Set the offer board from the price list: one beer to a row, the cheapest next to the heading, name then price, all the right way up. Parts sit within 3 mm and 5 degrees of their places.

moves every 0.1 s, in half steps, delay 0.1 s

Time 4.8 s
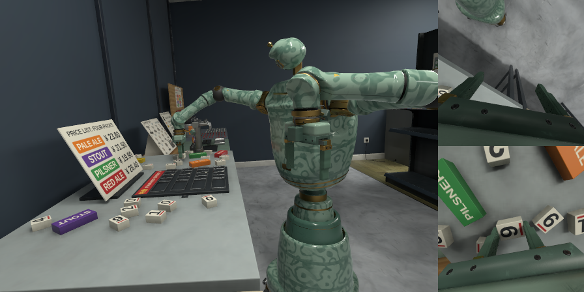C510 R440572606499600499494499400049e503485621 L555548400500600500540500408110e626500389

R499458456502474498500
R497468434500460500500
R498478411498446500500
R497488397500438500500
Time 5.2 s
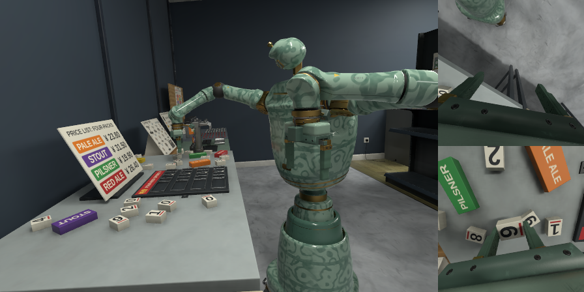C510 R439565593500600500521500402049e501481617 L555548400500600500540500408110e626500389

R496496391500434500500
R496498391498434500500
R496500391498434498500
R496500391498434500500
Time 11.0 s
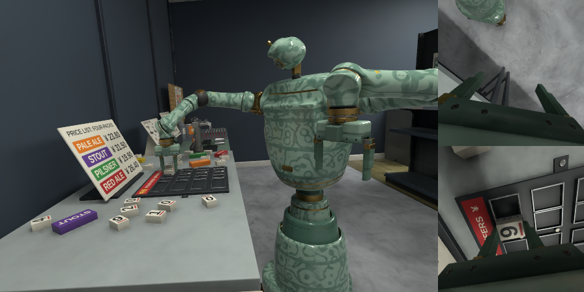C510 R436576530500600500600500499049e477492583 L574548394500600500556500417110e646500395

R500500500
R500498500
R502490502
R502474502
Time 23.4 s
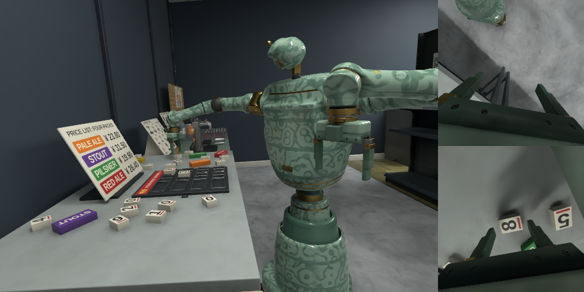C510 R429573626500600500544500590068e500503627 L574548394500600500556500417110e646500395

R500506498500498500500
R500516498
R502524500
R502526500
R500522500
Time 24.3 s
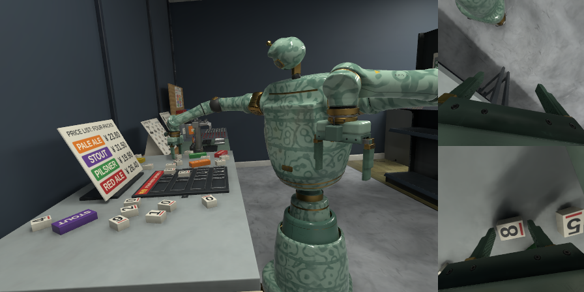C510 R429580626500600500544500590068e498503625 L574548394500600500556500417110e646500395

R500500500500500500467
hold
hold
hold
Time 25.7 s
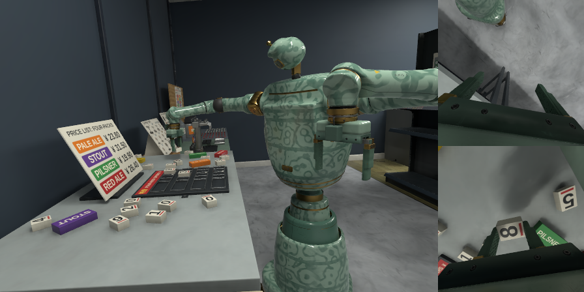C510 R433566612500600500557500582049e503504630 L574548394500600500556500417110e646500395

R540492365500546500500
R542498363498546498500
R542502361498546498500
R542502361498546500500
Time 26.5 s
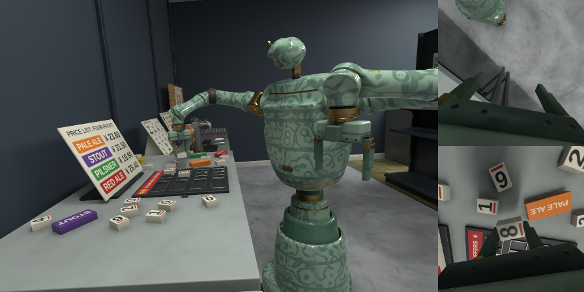C510 R448564556500600501595500530049e488485609 L574548394500600500556500417110e646500395

R536512378498542500500
R531516398498534500500
R521520430496522500500
R513518458496514500500
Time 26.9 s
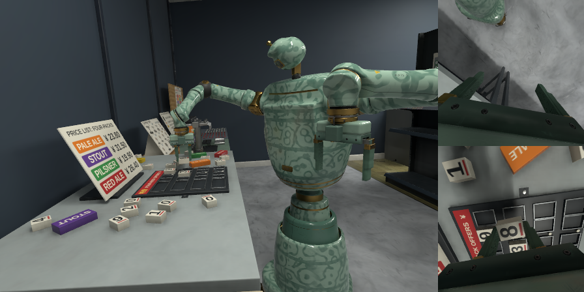C510 R455567533500600501600500504049e482480590 L574548394500600500556500417110e646500395

R506514482
hold
hold
R502500500
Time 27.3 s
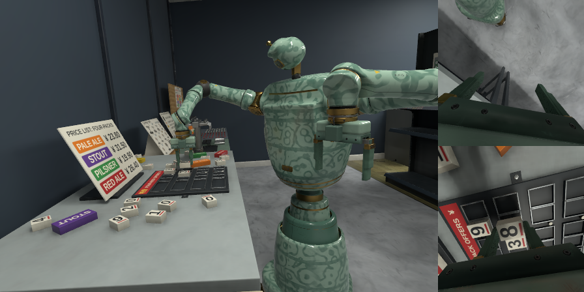C510 R456569530500600500600500499049e481480588 L574548394500600500556500417110e646500395

hold
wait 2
R502510500
R502518502500502500500
R502522502
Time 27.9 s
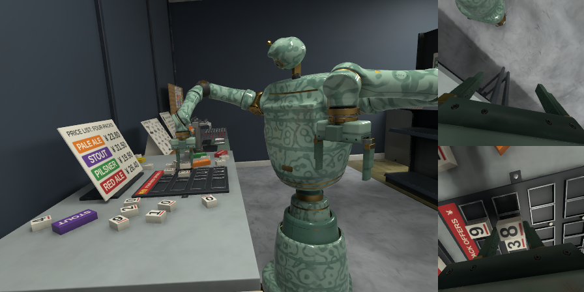C510 R456571530500600500600500499049e481481588 L574548394500600500556500417110e646500395

R500522500
R500520500
R502518500
R500514500500500500500
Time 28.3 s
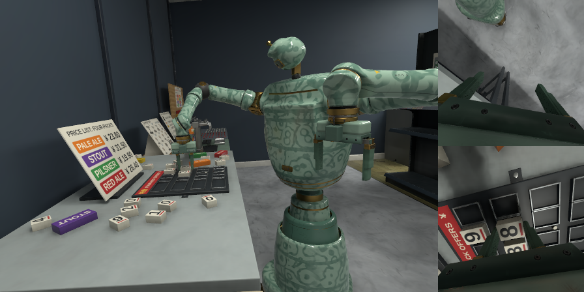C510 R456575530500600500600500499049e480483587 L574548394500600500556500417110e646500395

R502512500
R502506500
hold
hold
R502502502500500500513
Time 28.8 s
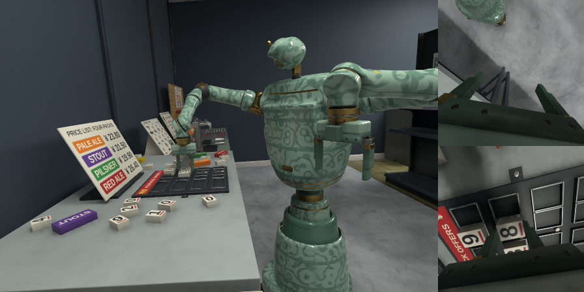C510 R456577530500600500600500499049e480483586 L574548394500600500556500417110e646500395

R502500502
R500498500
R500490500
R500474500
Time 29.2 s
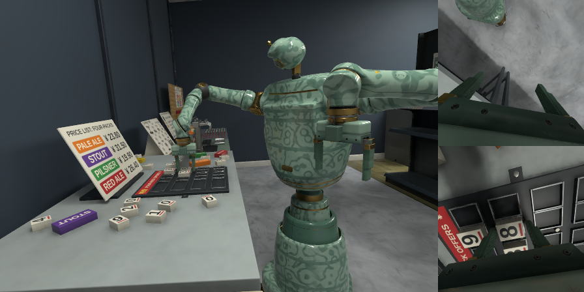C510 R456576530500600500600500499062e480483586 L574548394500600500556500417110e646500395

R500460502500500500506
R498454506500494500500
R496460516500484500500
R492474530500468500500e508508536
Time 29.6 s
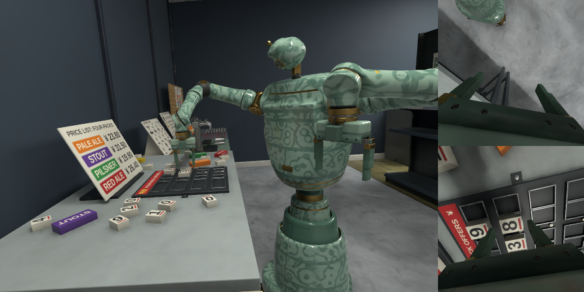C510 R455568531500600500600500504068e482480590 L574548394500600500556500417110e646500395

R485490544500454498500e507522546
R481500558500440498500e509530552
R479500566500430500500e515532560
R477498570500424500500
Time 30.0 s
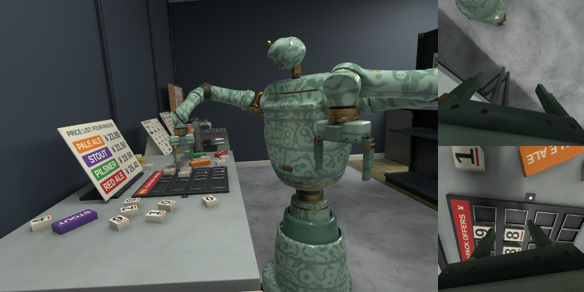C510 R452567542501600500590500543068e484485601 L574548394500600501556500417110e646500395

R477500572500424500500
R475500570500424500500
R475500572500424502500
R477498570500424502500
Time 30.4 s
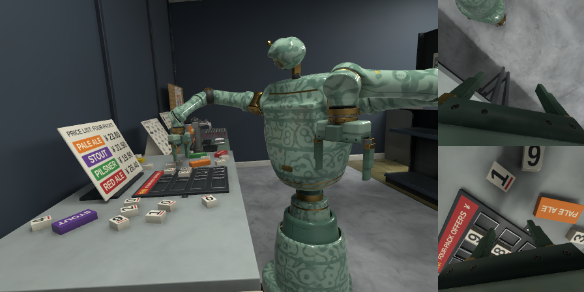C510 R447567557500600499554500584068e489491612 L574548394500600500556500417110e646500395

R477498570500424500500
R477502570502424500500
R477506572502424500500
R477508572500424500500
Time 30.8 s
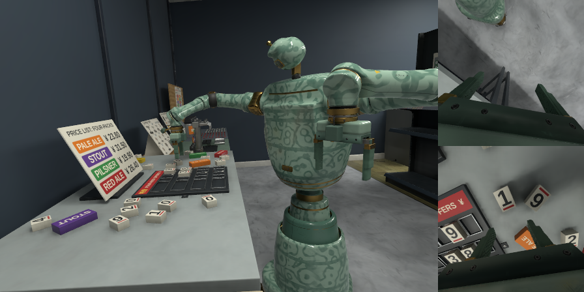C510 R442567571500600500503500600068e493496620 L574548394500600500556500417110e646500395

R477510570500426500500
R479514562500434500500
R483516550500446500500
R488516534500462500500
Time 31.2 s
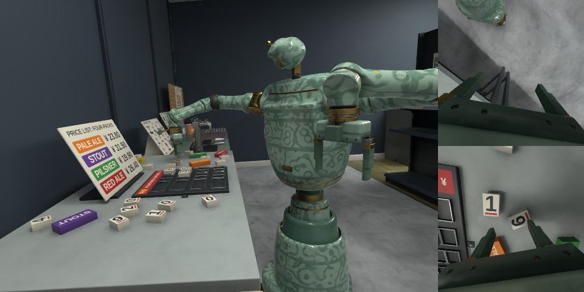C510 R438570584501600499457501590068e496499623 L574548394500600500556500417110e646500395

R494516522502476502500
R498512510
R500506502500498500500
hold
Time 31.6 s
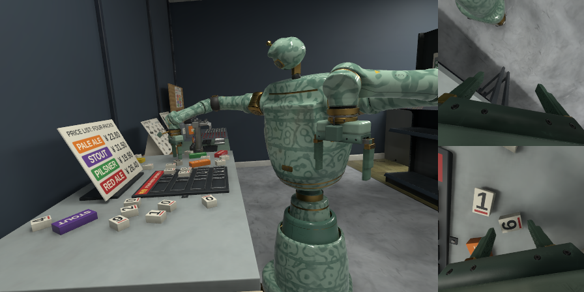C510 R437573587500600500447500585068e496500624 L574548394500600500556500417110e646500395

hold
hold
R502508502
R502518502
R502526502500498500500
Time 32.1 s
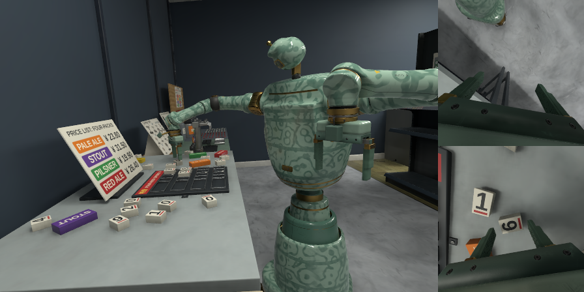C510 R437575587501600500448500585068e496500623 L574548394500600500556500417110e646500395

R500526500
R500522500
R502516500e494494496
R502508500
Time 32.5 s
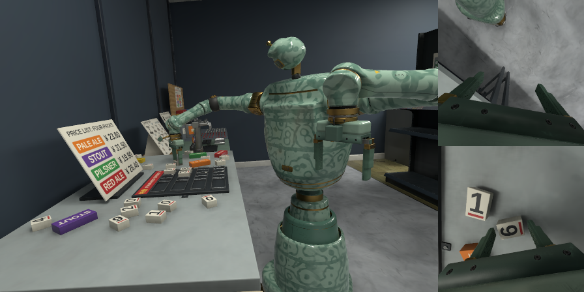C510 R437580587501600500447500585068e495500622 L574548394500600500556500417110e646500395

hold
hold
R500500500500500500467
hold
hold
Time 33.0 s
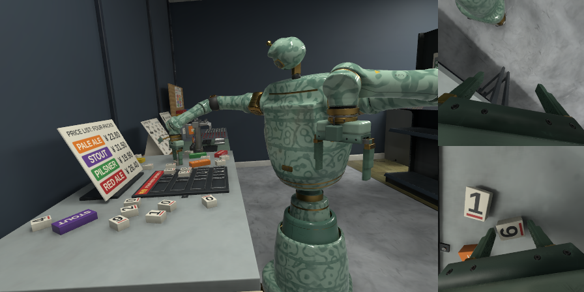C510 R437580587500600500447500585053e495500622 L574548394500600500556500417110e646500395

hold
hold
hold
R500474500
R502448498500502500500
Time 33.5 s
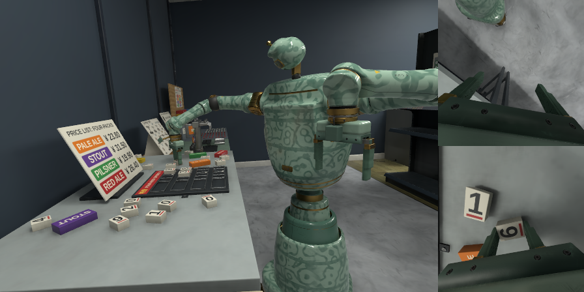C510 R437579587500600500447500585049e495500622 L574548394500600500556500417110e646500395

R506440492500508500500
R510450484500516500500
R518460464500530500500
R529468446500546500500
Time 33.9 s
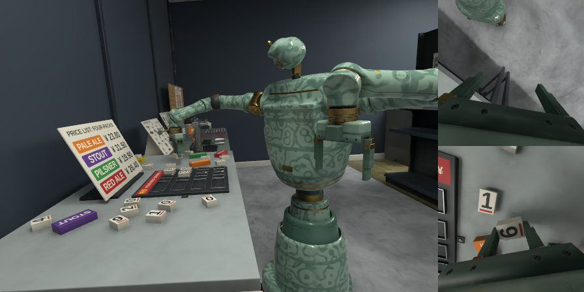C510 R439568583500600500457500590049e497498624 L574548394500600500556500417110e646500395

R539476429502560500500
R545484417500570500500
R549494413500576500500e478472470
R549498413498576500500e477470464
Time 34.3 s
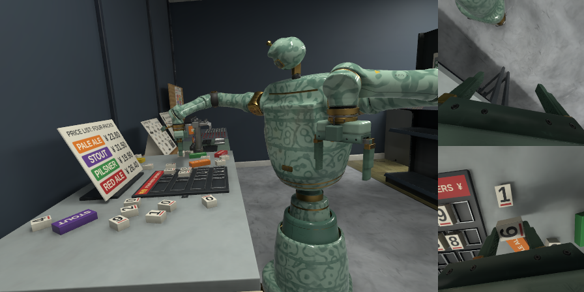C510 R447564567499600501504499600049e494493620 L574548394500600500556500417110e646500395

R549500413498576500500e473466454
R549498411498576500500e473460448
R549500411498576498500
R549500411498576500500
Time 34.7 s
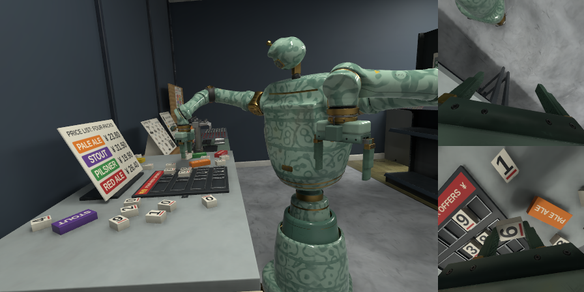C510 R457564548500600500555500583049e488484609 L574548394500600500556500417110e646500395

R549500413500576500500
R547498411500576500500
R547502411498576500500
R547506413498574500500e487472414
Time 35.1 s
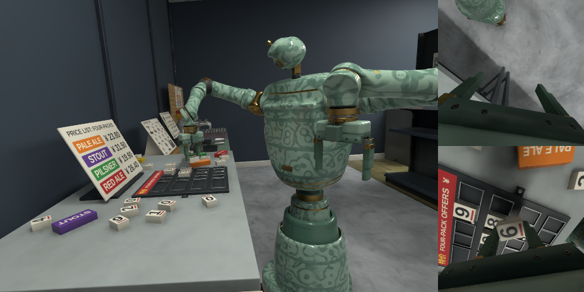C510 R467565530500600501590500543049e484474590 L574548394500600500556500417110e646500395

R543510423498566500500e485500430
R535514436498556500500e485514446
R525516456498538500500e489514462
R514516472498524500500
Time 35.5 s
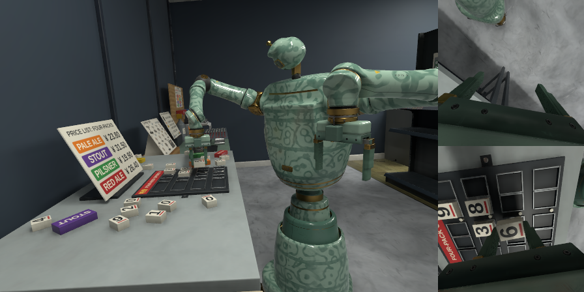C510 R474567517500600501600500505049e481475577 L574548394500600500556500417110e646500395

R506512488
hold
R500502500
hold
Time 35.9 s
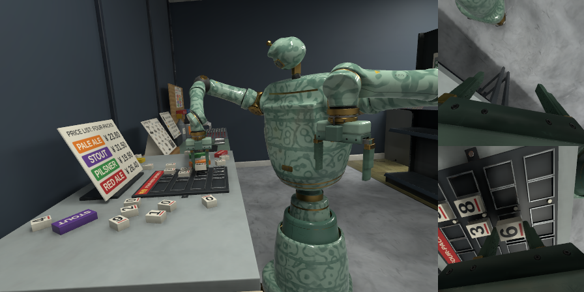C510 R475569515500600500600500500049e481475575 L574548394500600500556500417110e646500395

hold
hold
hold
R502508502500502500500
R502516502500504500500
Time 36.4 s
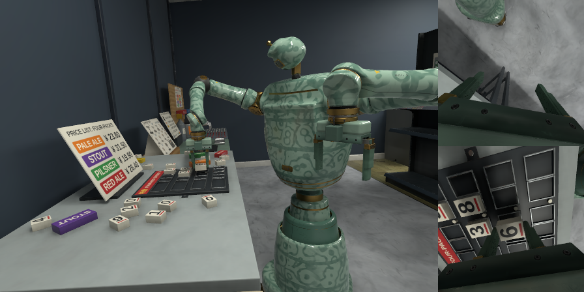C510 R475570515500600500600500499049e481476575 L574548394500600500556500417110e646500395

R502522502
R500520502
R500520502
R500518500
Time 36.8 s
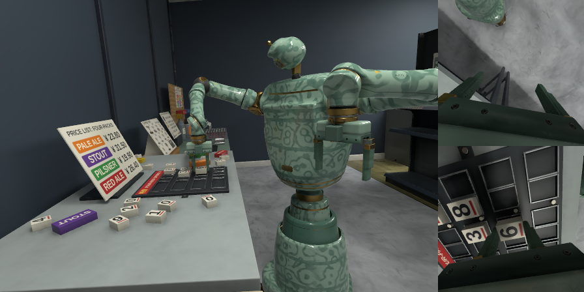C510 R475575515500600500600500498049e480478574 L574548394500600500556500417110e646500395

R500514500
R502512500
hold
hold
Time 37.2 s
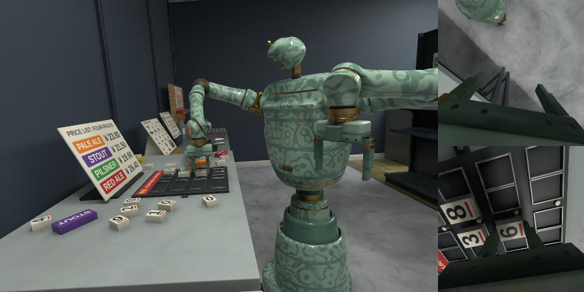C510 R475577515500600500600500498049e479479573 L574548394500600500556500417110e646500395

hold
R502500502500500500513
R502498502
R500496500
R500490500
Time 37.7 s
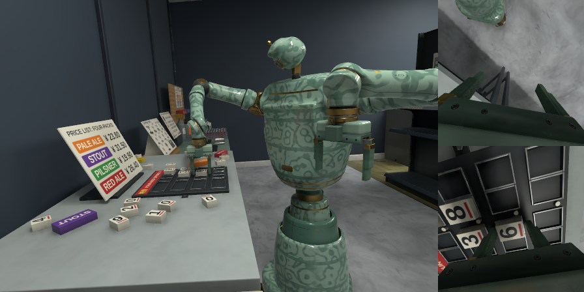C510 R475577515500600500600500498062e479479573 L574548394500600500556500417110e646500395

R500476500
R500460502500500500506
R492454510
R482458522
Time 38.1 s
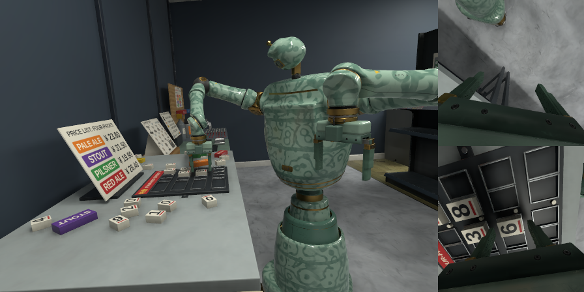C510 R475571515500600500600500498068e481475576 L574548394500600500556500417110e646500395

R463474545e505506556
R443490567500498500500
R427500589
R415500601500498500500
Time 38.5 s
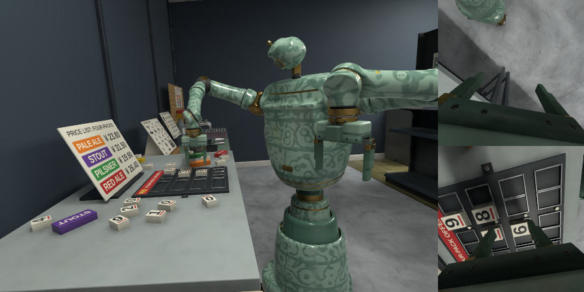C510 R466567526500600500600500499068e482478590 L574548394500600501556500417110e646500395

R411502607502498500500
R408506611502496500500
R408510611e513538554
R410512609e509540542
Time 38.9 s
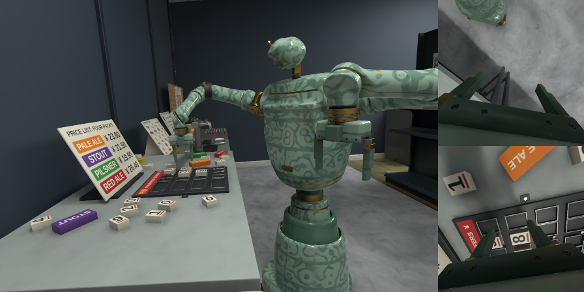C510 R448567548501600499600499501068e486485604 L574548394500600501556500417110e646500395

R421514597502498502500
R433514579
R453518553
R472518532
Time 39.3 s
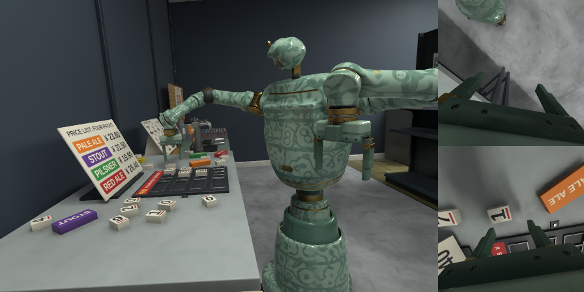C510 R432571567501600500600499502068e486490607 L574548394500600500556500417110e646500395

R488512514
R496504504
hold
R500500500
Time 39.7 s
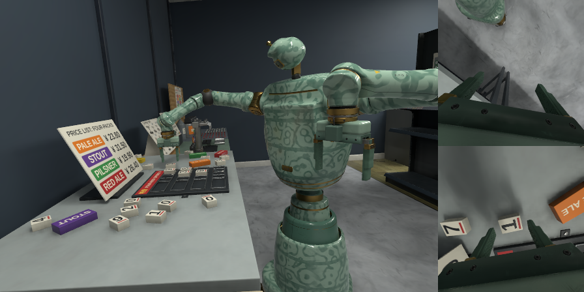C510 R430573569500600500600500502068e486491607 L574548394500600500556500417110e646500395

hold
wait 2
R500508500
R500516500500498500500
R500524500
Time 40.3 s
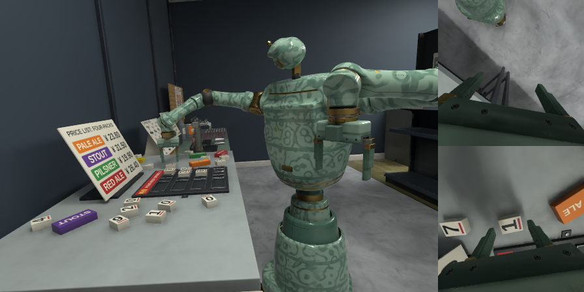C510 R430575569500600500600500503068e485492606 L574548394500600500556500417110e646500395

R500526500
R500522500
R502516500
R502508500
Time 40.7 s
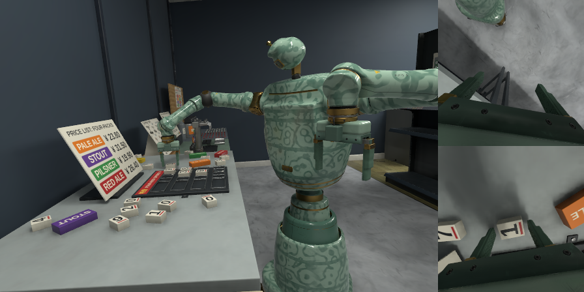C510 R430579569500600500600500503068e484493605 L574548394500600500556500417110e646500395

hold
hold
R500500500500500500467
hold
hold
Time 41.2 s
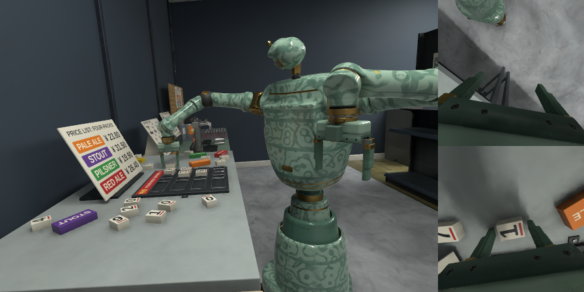C510 R430580569500600500600500503049e484494605 L574548394500600500556500417110e646500395

hold
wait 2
R500474502
R502448500
R510440492
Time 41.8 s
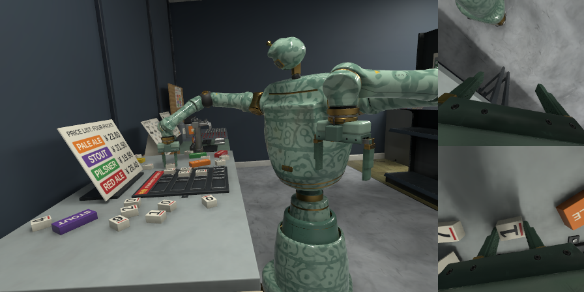C510 R429577569500600500600500503049e485492606 L574548394500600500556500417110e646500395

R522448482
R545460463
R567468445500502498500
R589476427
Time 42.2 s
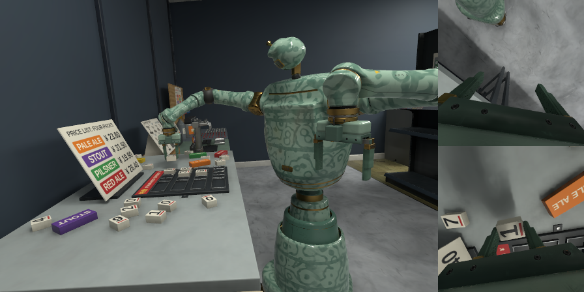C510 R436567564500600500600500503049e488487609 L574548394500600500556500417110e646500395

R603484415
R609494410500502500500
R611498410
R611498410498502498500e487466446
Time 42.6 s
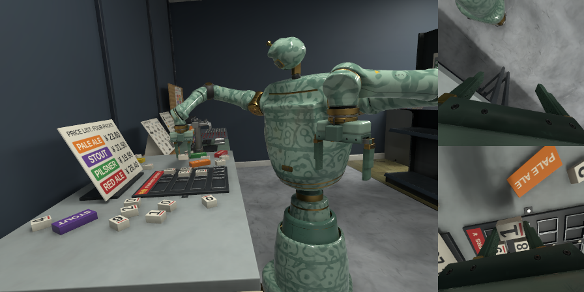C510 R457564546499600501600501501049e487479603 L574548394500600500556500417110e646500395

R611500410e483470430
R611502408498502498500e483466416
R609506409498502498500e485466404
R597510419e483492412
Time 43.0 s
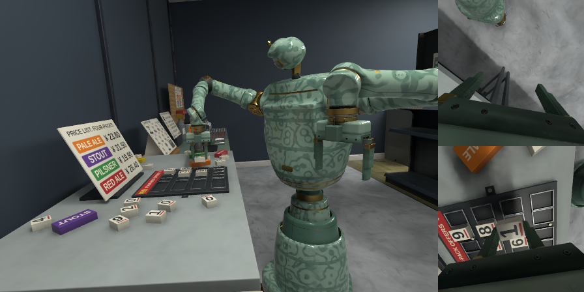C510 R479564528499600501600501500049e484472586 L574548394500600500556500417110e646500395

R581514433498502498500e481514430
R557518455e483528450
R534518472e486524472
R518514488e492516486
